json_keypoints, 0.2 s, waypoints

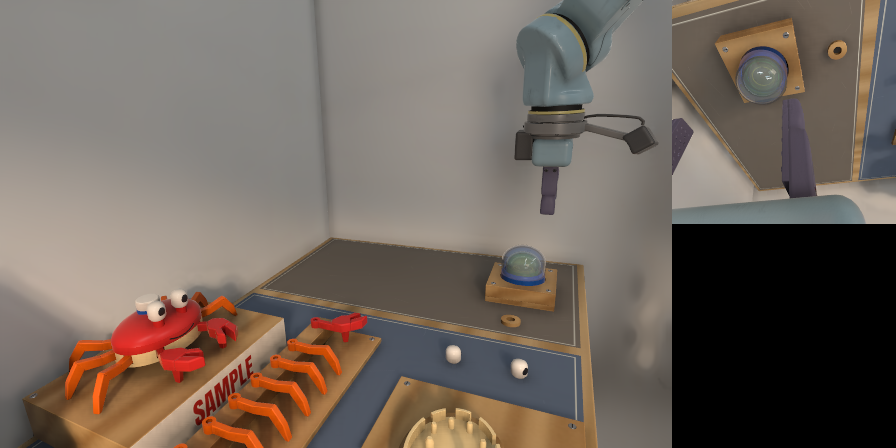R 360 -215 147, 0 0 -100, 0 100 0, 72. Camera 347 394 303, 45 -84 -29, -89 -46 -6
{"arm": {"points": [359.9, -214.6, 267.2, 359.6, -260.8, 147.3, 359.9, -168.8, 147.1]}}

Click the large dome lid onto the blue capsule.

{"arm": {"points": [348.6, -214.5, 286.2, 348.0, -260.5, 166.2, 348.3, -168.5, 166.2]}}
